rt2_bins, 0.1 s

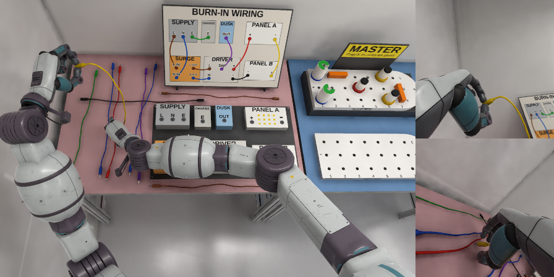R 811 309 31, 42 0 -91, 82 44 37, 33, tips 22 32 153, 34 85 154, 9 85 155. L 854 352 431, 55 -52 -65, -78 -3 -63, 0, tips 27 -44 133, 29 -69 135, 9 -56 79. Base. Camera 216 198 1201, 38 -18 -91, -28 -96 7

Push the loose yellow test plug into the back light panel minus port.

0 128 128 128 128 128 128 185 128 128 128 128 128 128 128 128 128 128 128 128 128 128 128 254 128 128 128 128 128 128 128 128 128 128 128 128
